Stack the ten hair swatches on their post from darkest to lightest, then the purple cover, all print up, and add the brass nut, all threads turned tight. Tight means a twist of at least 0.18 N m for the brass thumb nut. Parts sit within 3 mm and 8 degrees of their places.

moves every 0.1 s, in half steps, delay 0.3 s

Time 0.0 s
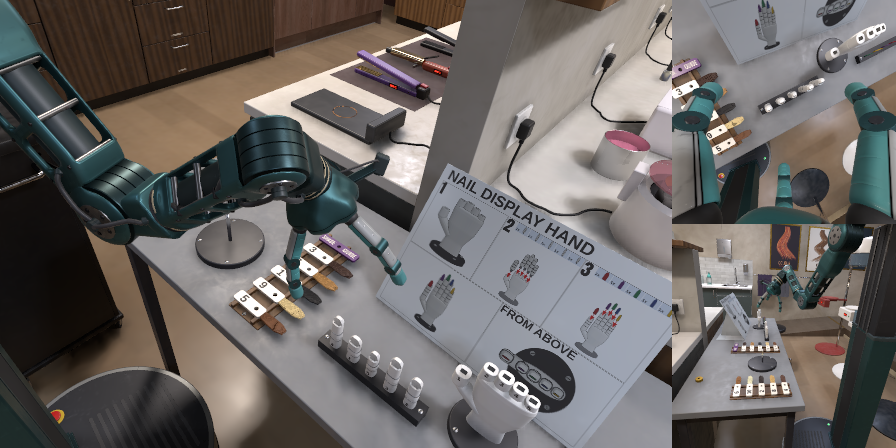C541 R519612359538592498490502400148t500416653i573542653m427542653e443594362

hold
B496500494
B487500480
B475501462
R494496491 B466502448
B461502441
B461502443
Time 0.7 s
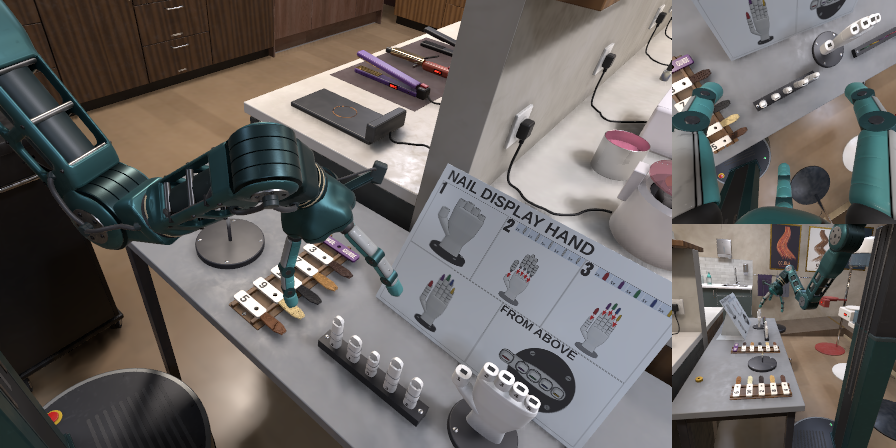C541 R516613352538592496487502401148t500416653i573542653m427542653e441594359

B466502450
B476501463
B488500482
R508504507 B499500492
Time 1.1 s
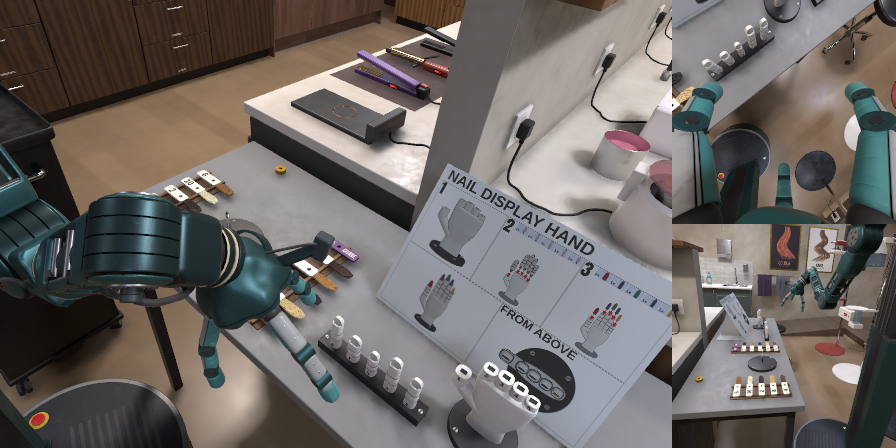C541 R497612317537592491470503405148t500416653i573542653m427542653e426594339

R508504507 B507500487
B514500473
R501500498 B519500458
R499500496 B523499447
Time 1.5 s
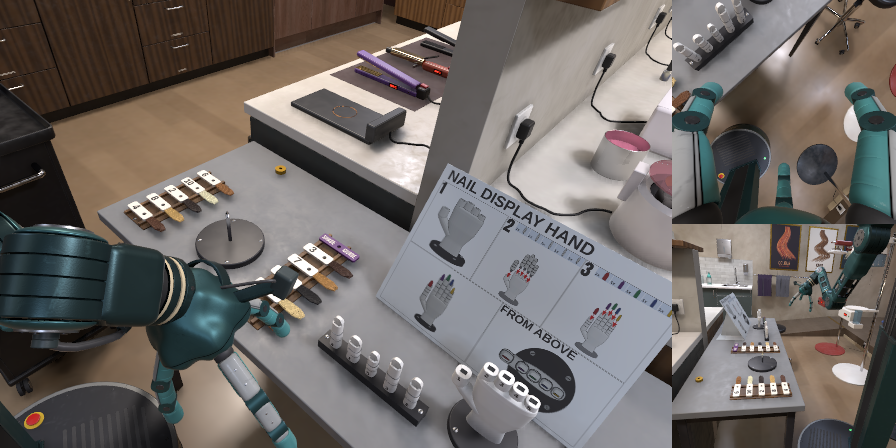C541 R491612308537592488464503407148t500416653i573542653m427542653e419594332

B527499437
B531498431
B533498427
R502502498 B534498426
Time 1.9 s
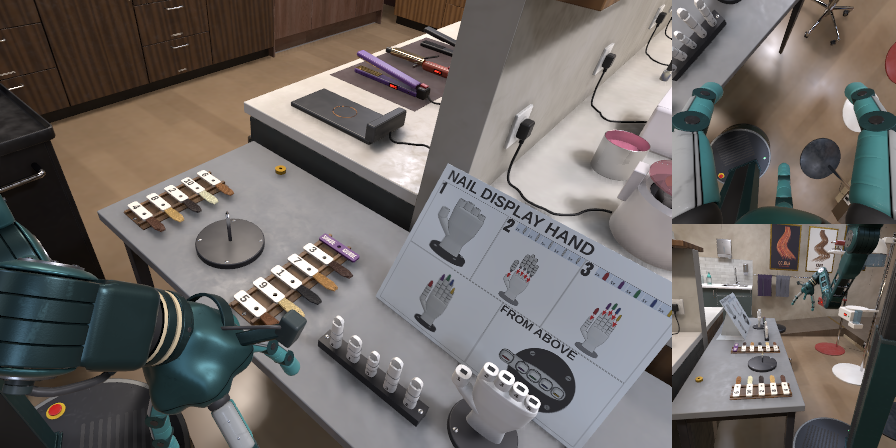C541 R492612294535592483452502412148t500416653i573542653m427542653e423594328

B534498426
B532498429
B529498434
R498498500 B526498442
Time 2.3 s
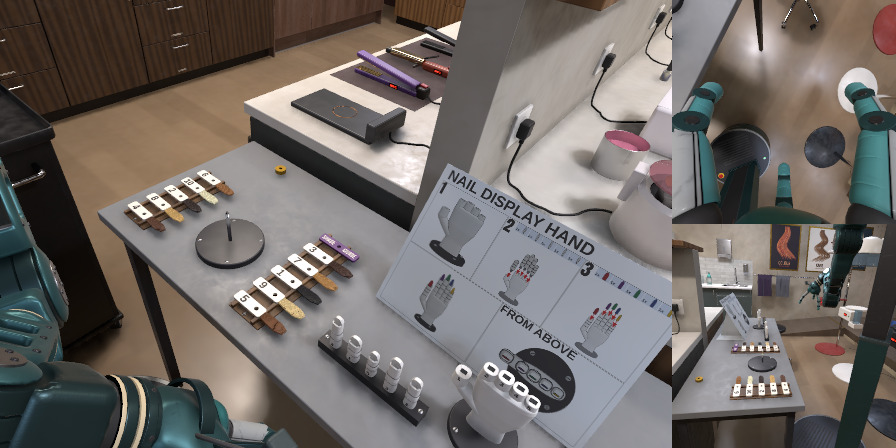C541 R490612272530592476434502425148t500416653i573542653m427542653e430594320

B522499453
B516499465
R500500502 B510499477
R499498502 B505500490
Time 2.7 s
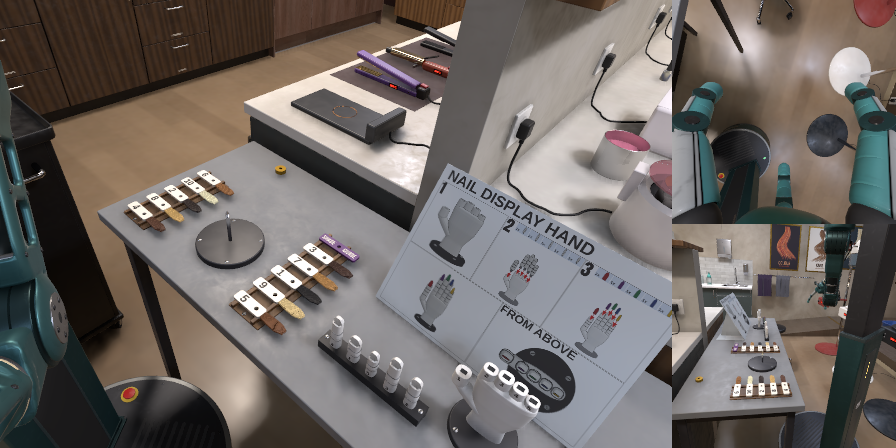C541 R484612252525592471421502439148t500416653i573542653m427542653e434594311

R499498504
hold
hold
R500500500
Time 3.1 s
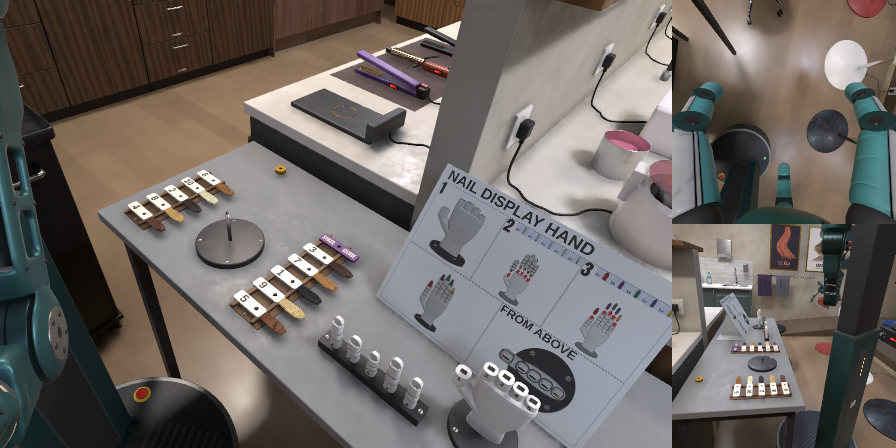C541 R481612247523592470417502444148t500416653i573542653m427542653e435594308

hold
hold
R520504525485494490500t500505500i496498500m504498500
R542508552472486481500t500511500i491495500m509495500
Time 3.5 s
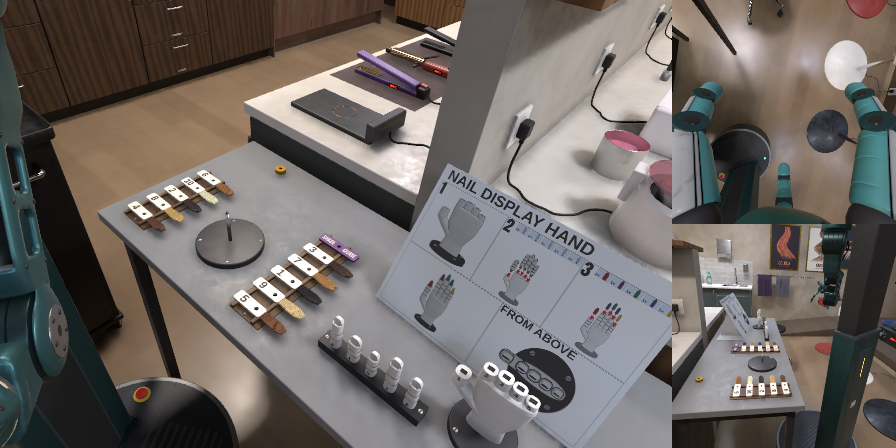C541 R482612248523592469417502444148t500416653i573542653m427542653e435594308

R559512574469482478500t500512500i490494500m510494500
R568512584470480477500t500509500i491495500m509495500
R573514587477478480500t500506500i491495500m509495500
R573514585484476482500t500505500i491495500m509495500
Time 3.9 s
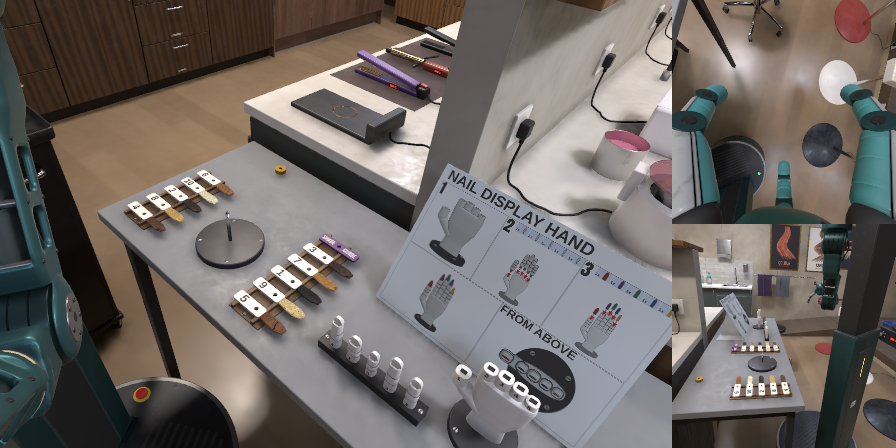C541 R488613254534585459422502438137t500423653i567538653m433538653e434599316

R568514589492474488500t500505500i491495500m509495500
R562514592498474492500t500506500i491495500m509495500
R557514596501476496500t500507500i490494500m510494500
R550514600503476497500t500508500i490494500m510494500
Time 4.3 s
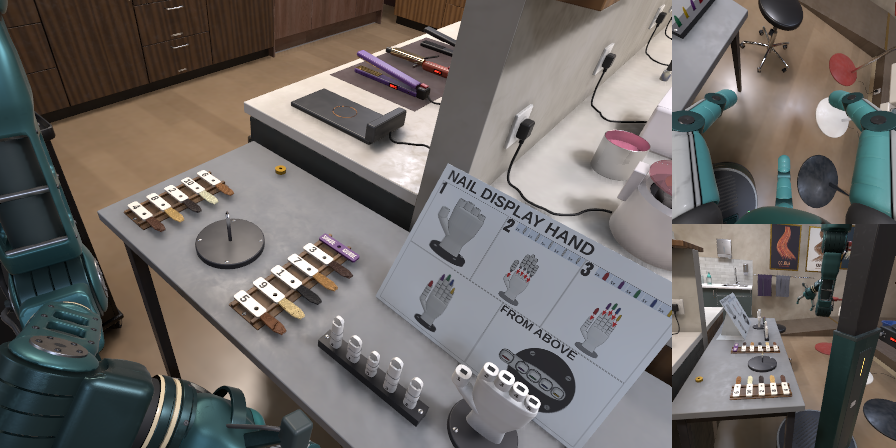C541 R504616274552572455433501425114t500432653i556532653m444532653e432607334

R543512604504476499500t500508500i490494500m510494500
R535512606504474499500t500508500i490494500m510494500
R530514608503474497500t500508500i490494500m510494500
R523514608503474497500t500508500i489494500m511494500
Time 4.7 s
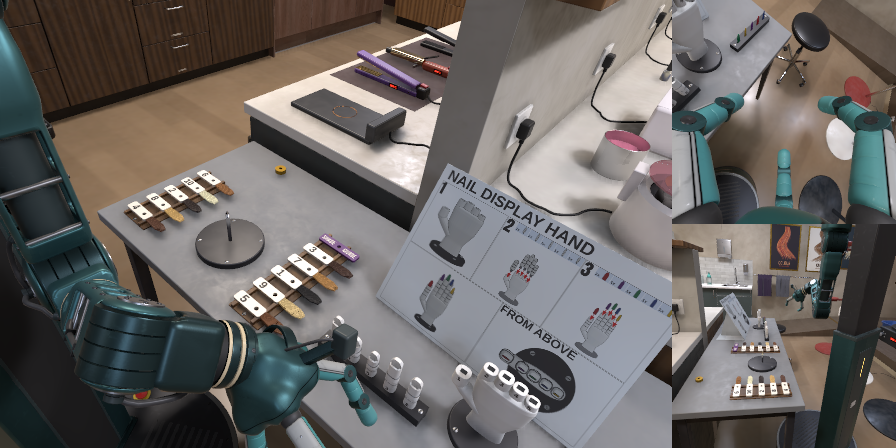C541 R516619296561571465448503415092t500441653i545526653m455526653e431609342

R516512610504474499500t500510500i489494500m511494500
R510512612504474499500t500512500i489494500m511494500
R504514612505474503500t500512500i489493500m511493500
R497514611507474508500t500513500i489493500m511493500
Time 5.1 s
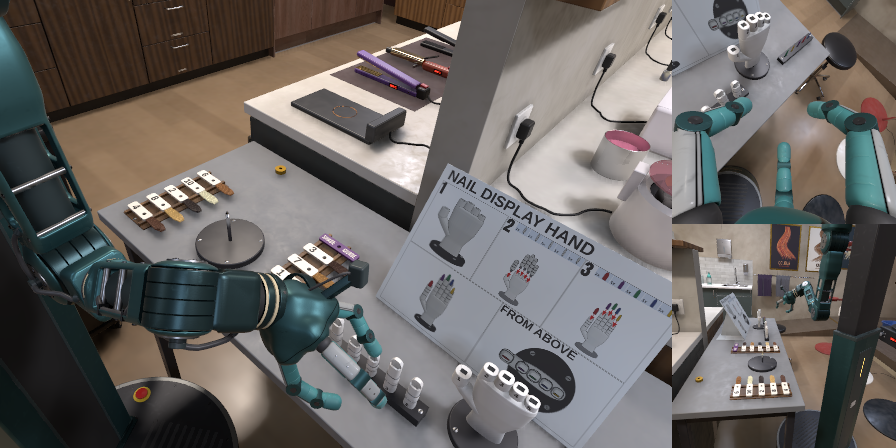C541 R523622320568571479465505406067t500451653i533519653m467519653e428610349

R493512610507474517500t500513499i494497499m506497499
R487514610506472527500t500513499i495497499m505497499
R480518608504472536500t500513500
R475524605502474541500t500506498i489494496m511494496
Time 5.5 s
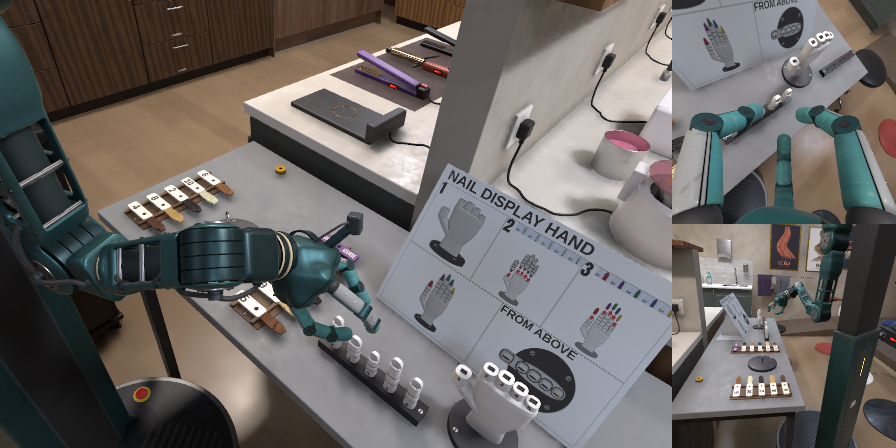C541 R523625345567574494483508402037t500466653i520512653m480512653e425610353

R467530601500474542500t500501500i499499500m501499500
R460536597496474543500t500501500
R454540593493474542500t500512496i490494494m510494494
R449544588490474538500t500500501i502501501m498501501
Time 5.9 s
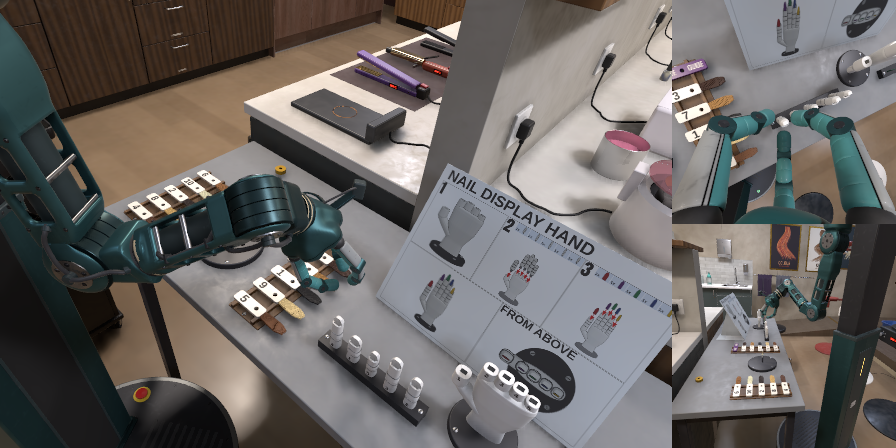C541 R517630370544589507501507400019t500479652i514508651m486508651e432609354

R444548585487476535500t500501499i498499499m502499499
R445550581488476531500t500496503i508504504m492504504
R453542568492478521500t500499501
R465530550495482512500
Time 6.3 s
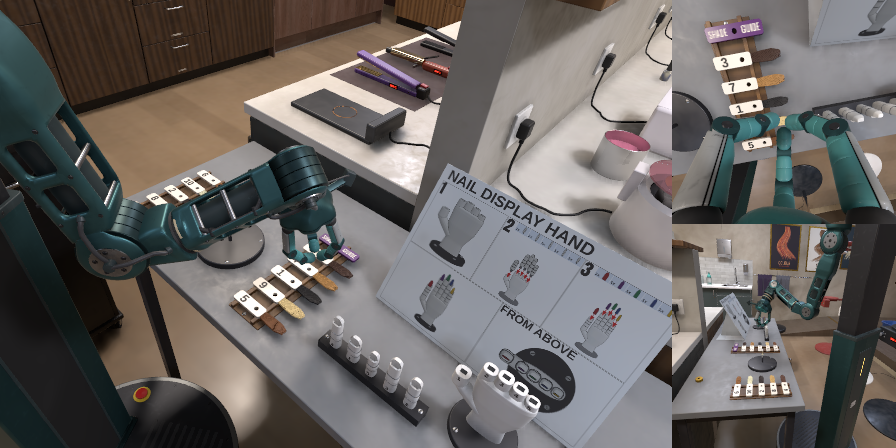C541 R506640390514599505519503402011t500483651i511506650m489506650e440608358

R481516527
R494504508
hold
hold
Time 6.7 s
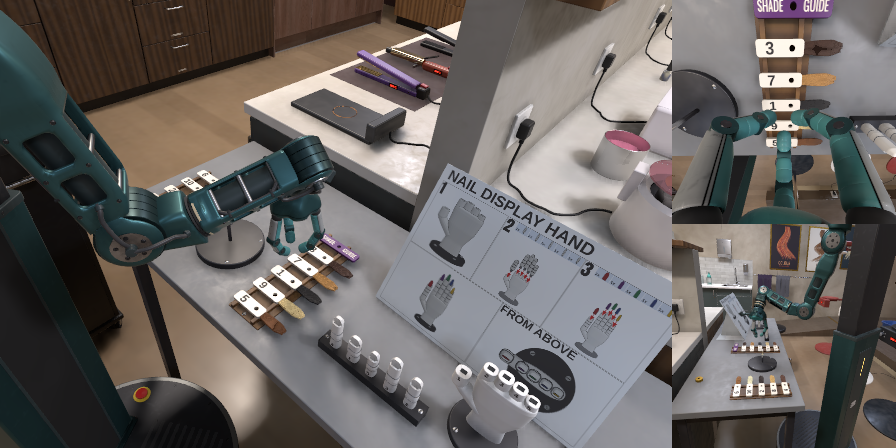C541 R496648403500600499533499406021t500481652i516509652m484509652e442607364

Rt500505500i496497500m490506500
hold
Rt500505500m489506500
Rm491505500
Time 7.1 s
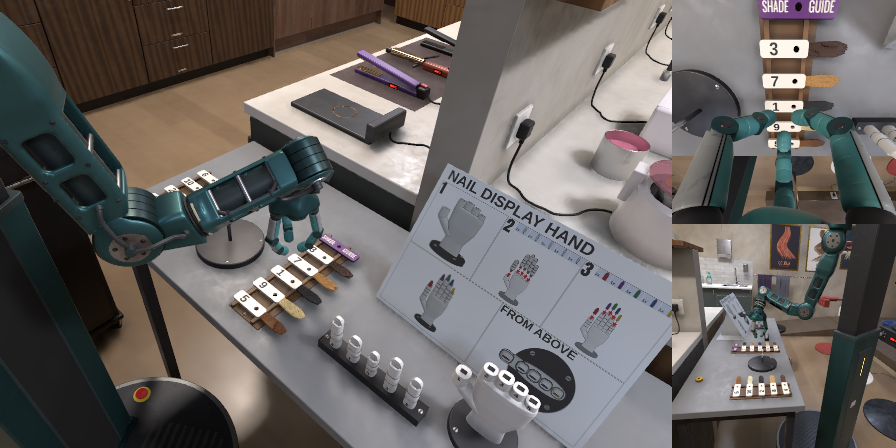C541 R496648403500600500533500406022t500481652i517510653m483510653e442607364

hold
hold
Rm498501500
hold
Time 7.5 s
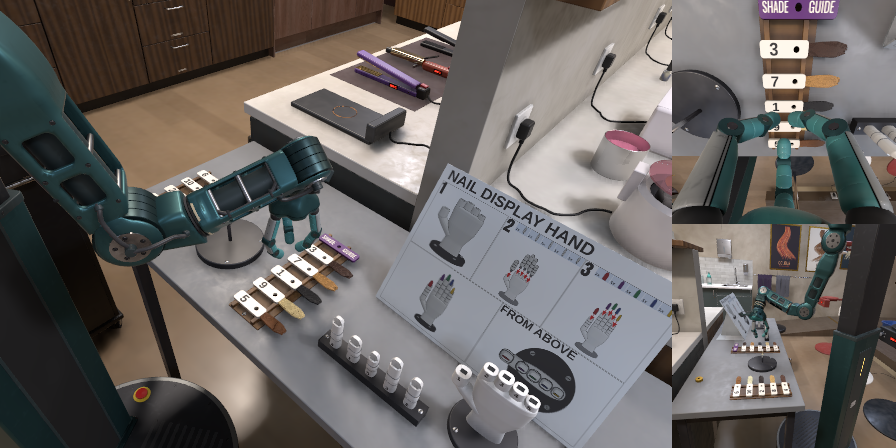C541 R496648403500600500533500406025t500486652i513507652m471517653e442607364

hold
R500534500
R502568499
R502578499
R502572499
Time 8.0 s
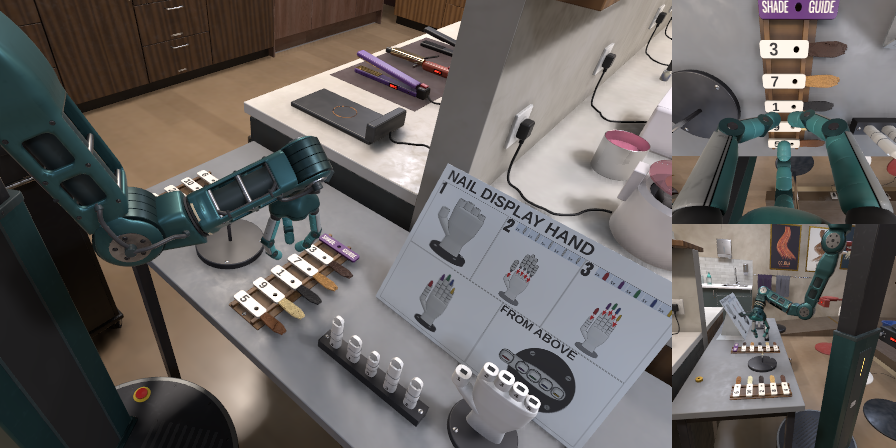C541 R496649403500600500533500406026t500486652i512507652m468518653e442607364

R500556500
R499534498
R499516498
hold
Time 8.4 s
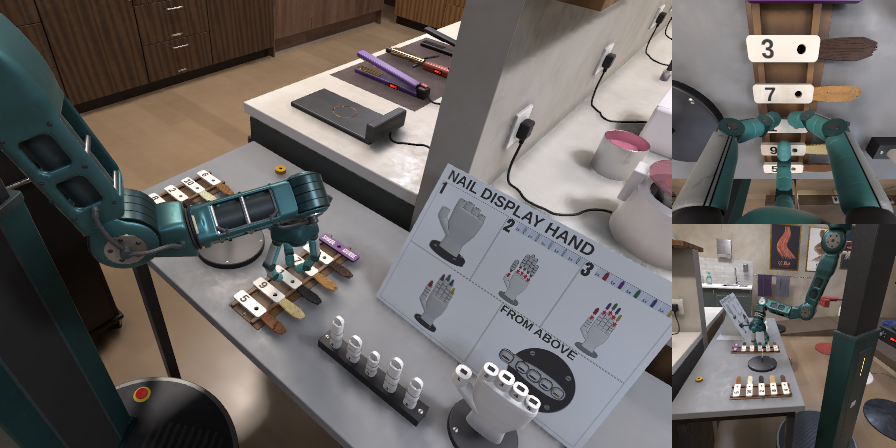C541 R496665403499600500533500406027t500486652i512507652m468518653e440607363

hold
hold
Rm510494500
hold
hold
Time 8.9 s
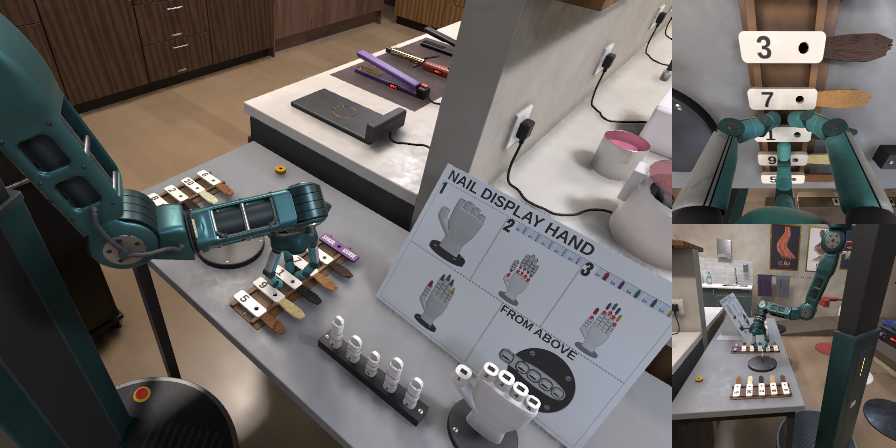C541 R496668403500600500533500406027t500486652i512507652m468518653e440608363

Rm508495499
Rm512493497
Ri499499500m515491496
Ri498499499m517490493
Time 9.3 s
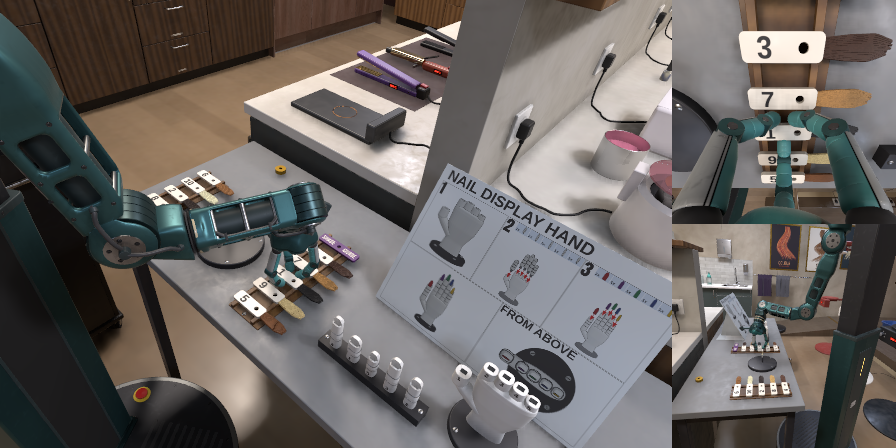C541 R496668403500600500533500406023t500486653i513507653m474515654e440608363

Rt500502499i497498499m519489492
Rt500503499i496498498m518490492
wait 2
R501484502
R501462502
R495436504
R488420508
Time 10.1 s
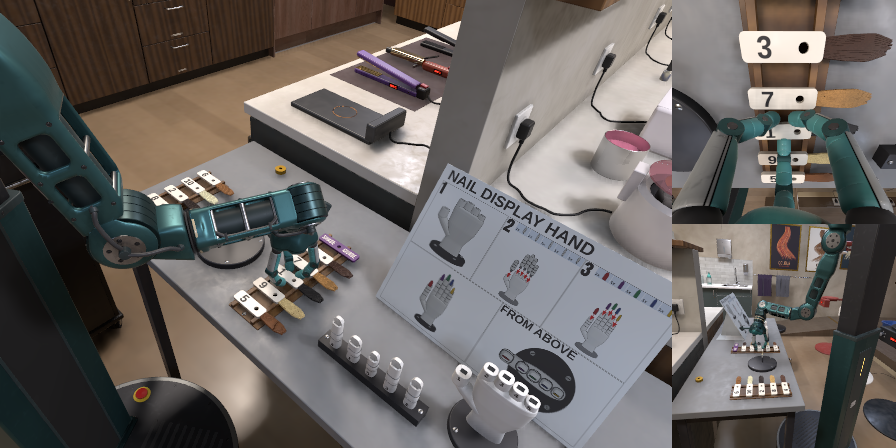C541 R496668403500600500533500406022t500485653i513507653m476514654e440608363

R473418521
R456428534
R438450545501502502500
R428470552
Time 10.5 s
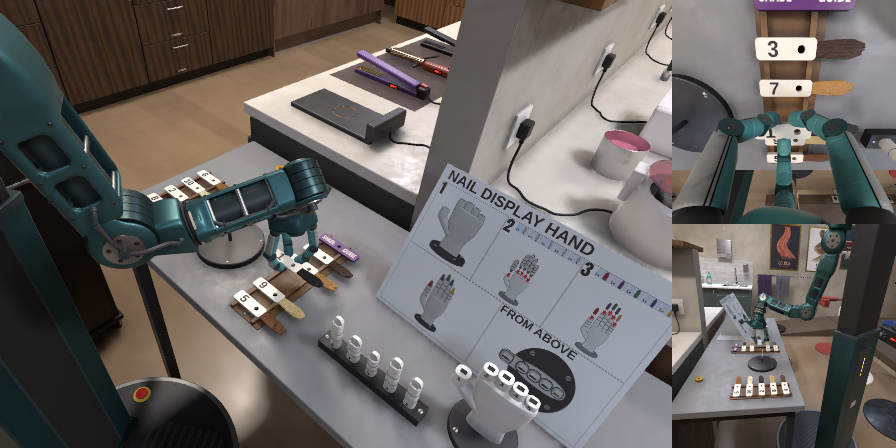C541 R495656404500600500533500406022t500485653i513507653m476514654e439608363

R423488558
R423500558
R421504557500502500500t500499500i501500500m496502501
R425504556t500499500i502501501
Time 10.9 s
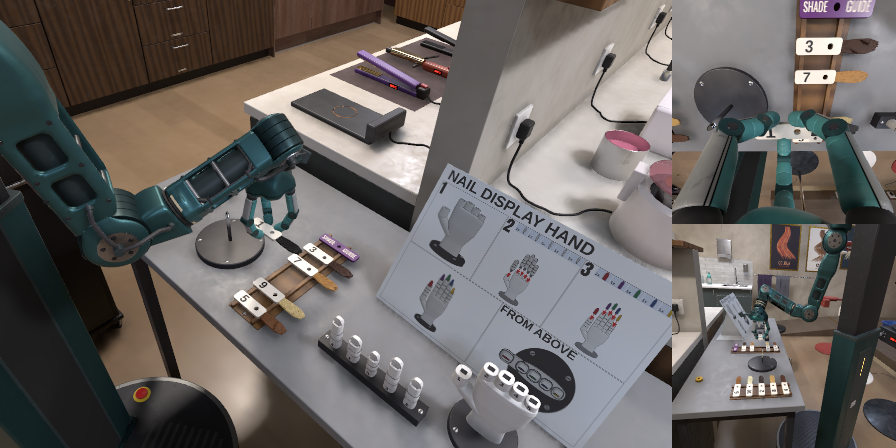C541 R482644413500600500532500405022t500485653i513507653m476514654e434609365

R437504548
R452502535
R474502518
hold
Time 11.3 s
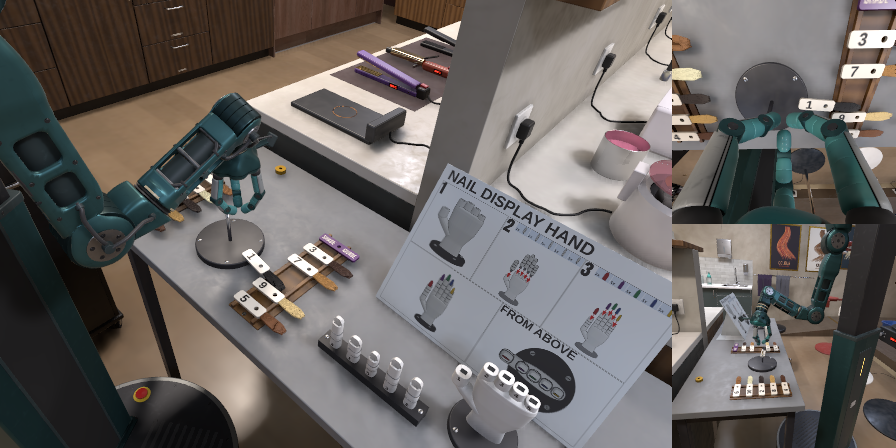C541 R465644426500600499531499405014t500486652i511506652m484509651e428610364

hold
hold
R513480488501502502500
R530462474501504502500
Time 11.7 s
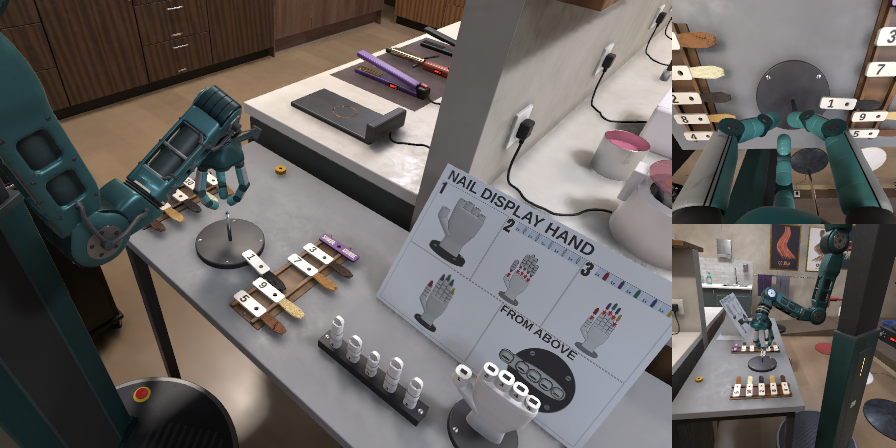C541 R458645431500600500531500405018t500486652i512507652m478512652e426610365

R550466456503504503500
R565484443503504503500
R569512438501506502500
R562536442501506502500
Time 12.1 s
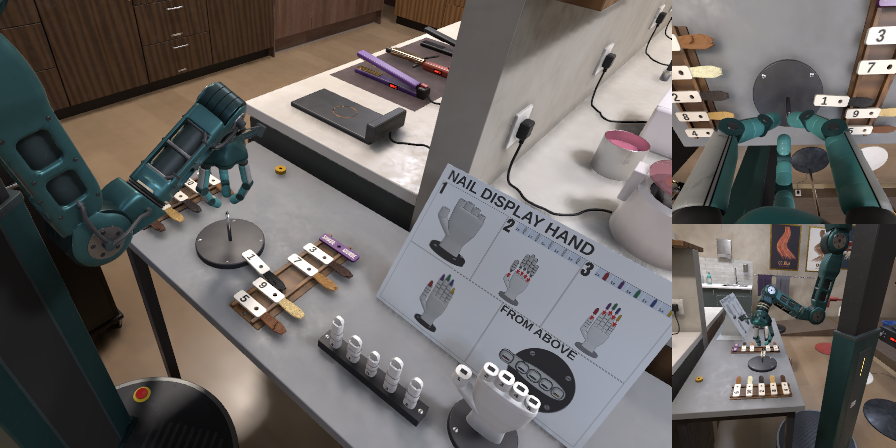C541 R461640428499600501530501404018t500486652i512507652m478512653e427610365

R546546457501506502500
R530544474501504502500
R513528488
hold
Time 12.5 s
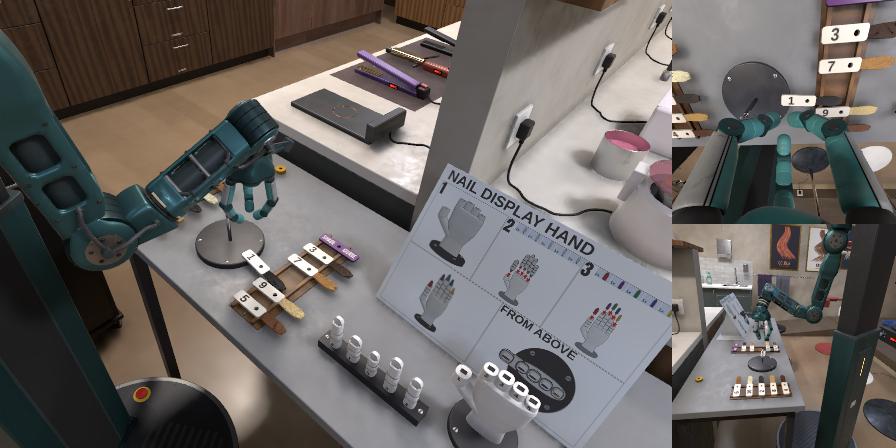C541 R476642415497600503526504403018t500486652i512507652m478512653e430609363

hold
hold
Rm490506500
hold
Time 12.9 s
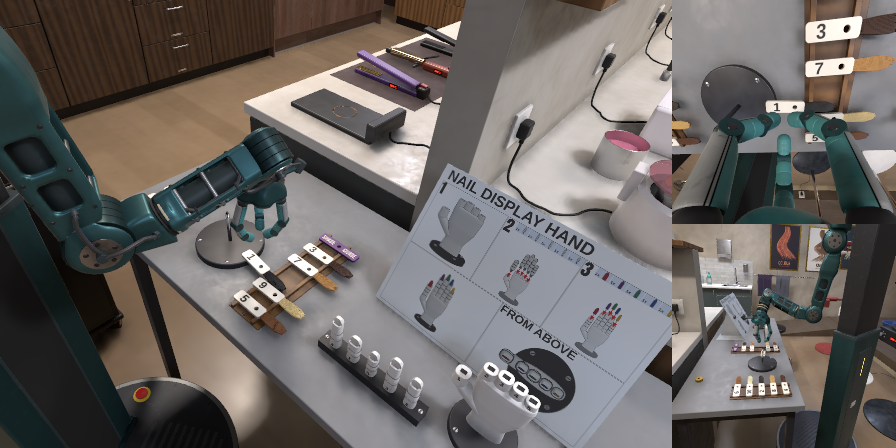C541 R480648412496600503524504403018t500486652i512507652m478512653e431609362

hold
hold
hold
hold
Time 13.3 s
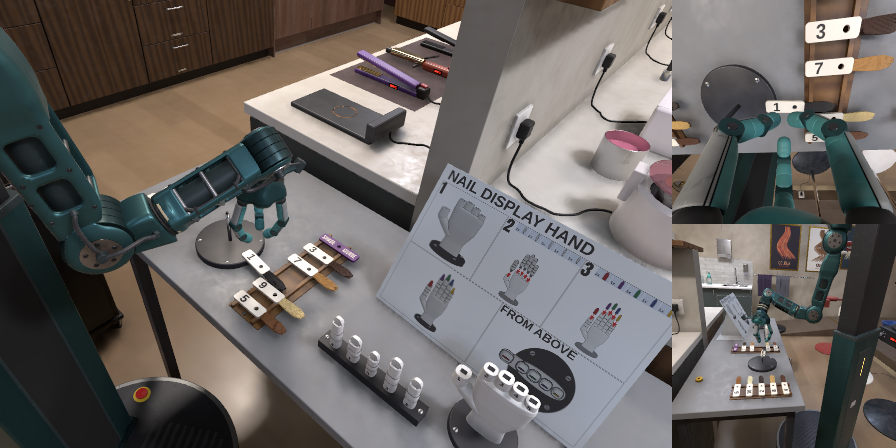C541 R479648412496600503524504403023t500486652i512507652m472516653e431609362

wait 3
R502534499
R502566499
R500576500
R500572500501500498500
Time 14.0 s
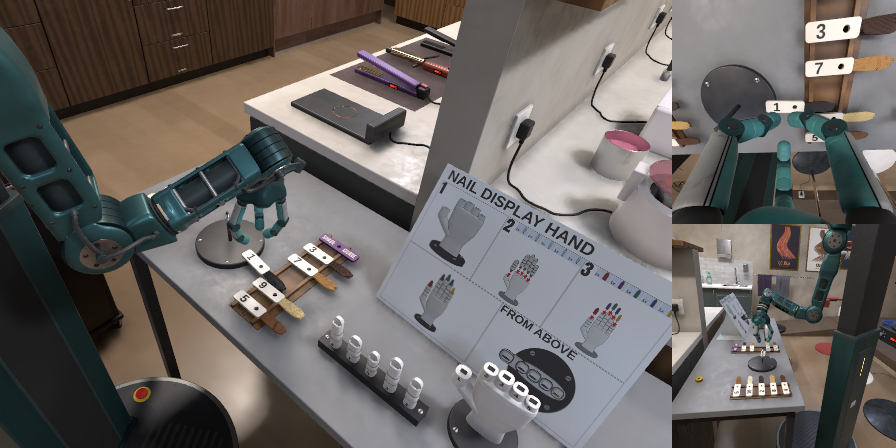C541 R479648412496600503524504403026t500486652i512507652m468518653e431609362

R498556501
R498534501
R500514500
hold
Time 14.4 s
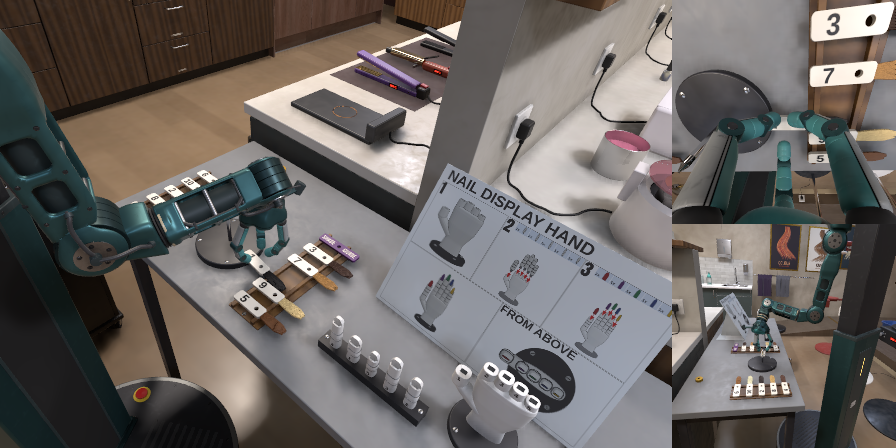C541 R480664412496600503524504403026t500486652i512507652m468518653e429610361

hold
Rm509495500
Rm510494500
hold
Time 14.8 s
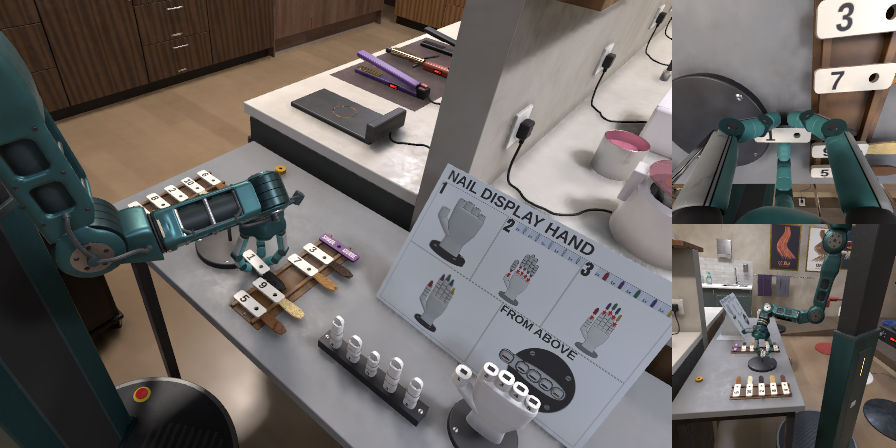C541 R480668412497600504524504403026t500486652i512507652m468518653e428610360

Rm508495499
Rm512493497
Rt500500501m515491496
Rm517490494
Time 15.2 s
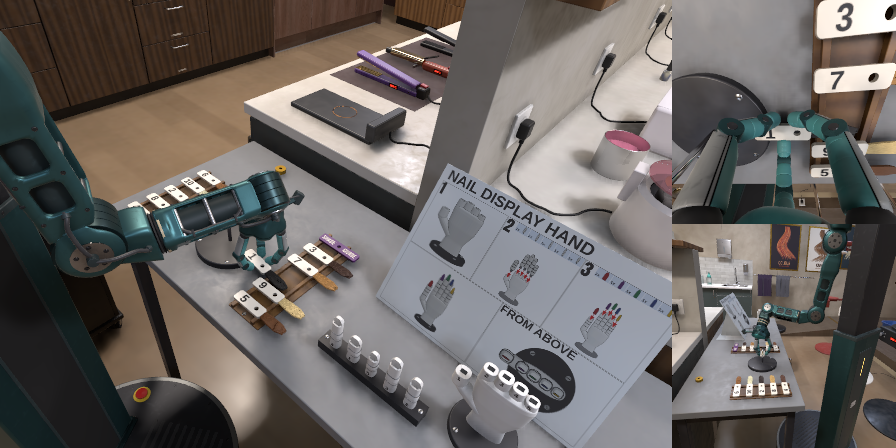C541 R480668412497600504524504403022t500486652i512507653m474515654e428610360

Ri499499500m518489492
Rt500502499i498499499
hold
hold
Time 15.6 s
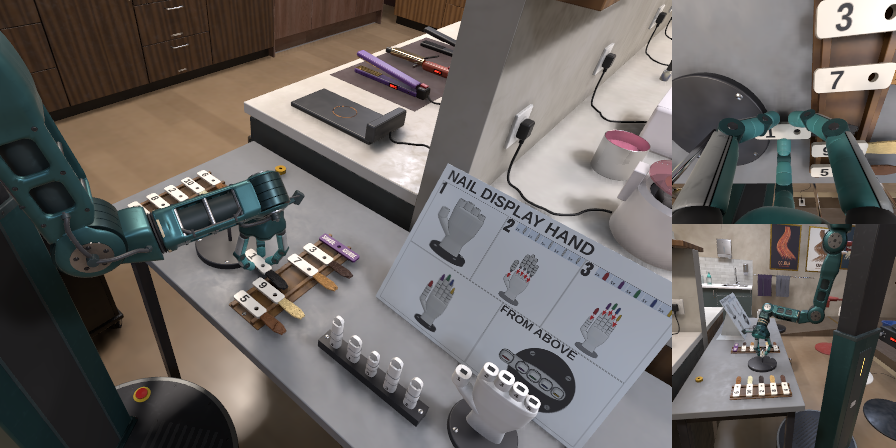C541 R480668412497600504524504403022t500485653i513508653m476514654e428610360

R500482500
R498460501
R493434506500498500500
R485416513498496499500
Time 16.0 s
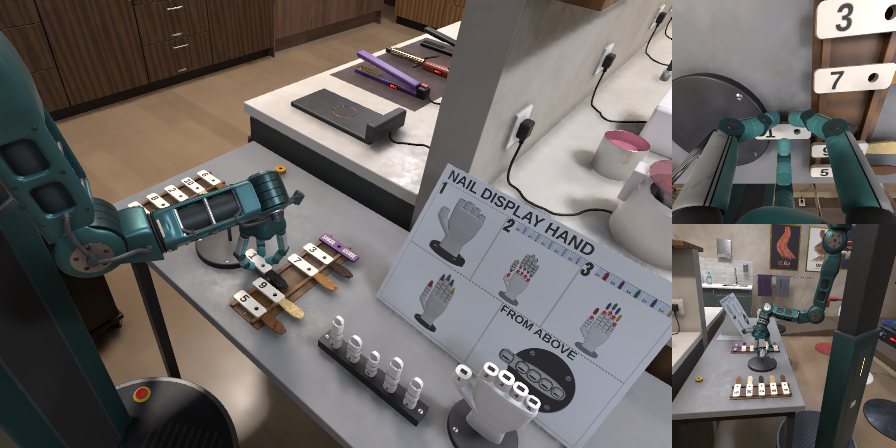C541 R480668412497600504524504403022t500485653i513508653m476514654e428610360

R469418528497494497500
R452434543495494497500
R438458558496494499500
R429480565498494499500
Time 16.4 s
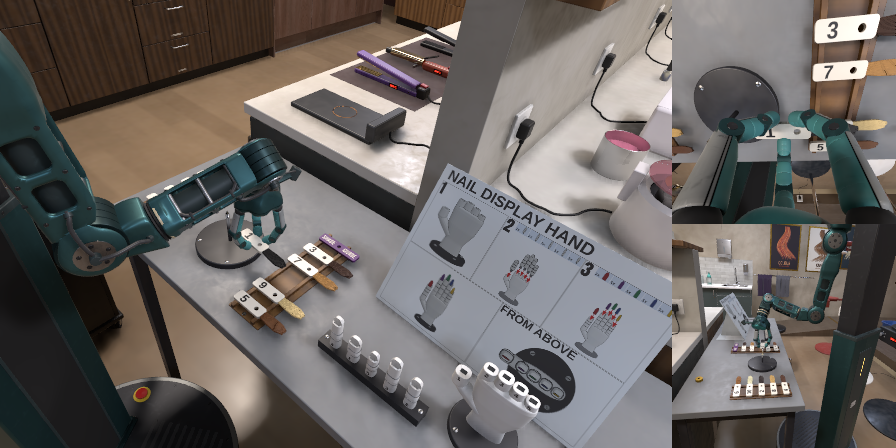C541 R477652414498600503526503404022t500485653i513508653m476514654e428610361

R437496556
R452502541500498500500
R473504522
hold
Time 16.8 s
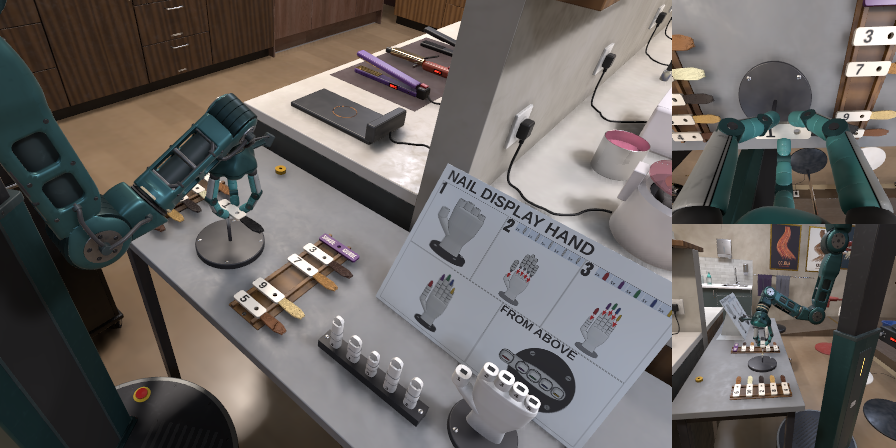C541 R463644427500600500530500405022t500485653i513508653m476514654e427610364

hold
hold
R500510500
R500520500
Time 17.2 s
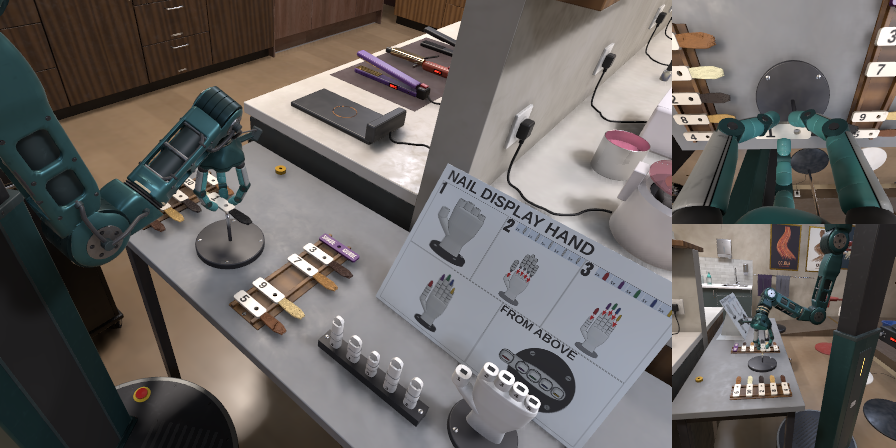C541 R459645431500600500531500405022t500485653i513508653m476514654e426610365

R499526498
R499530498
R500542500
R501554502
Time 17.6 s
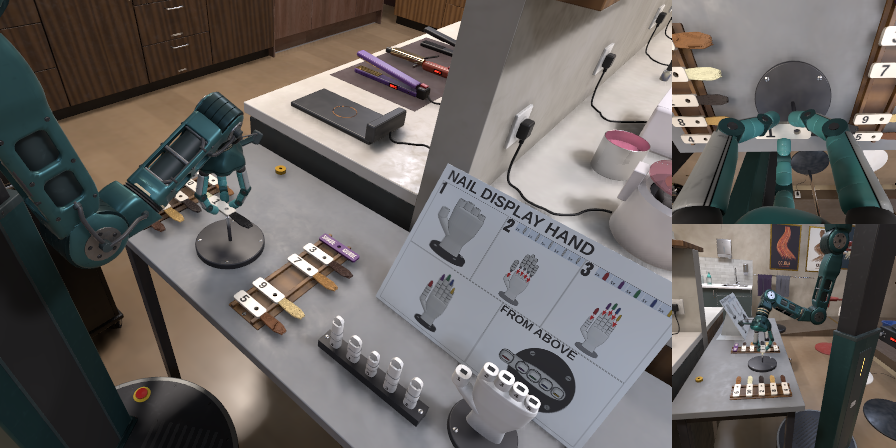C541 R459648431500600500531500405022t500485653i513508653m476514654e426610364

R500558500
R500556500
R502542501
R503526503
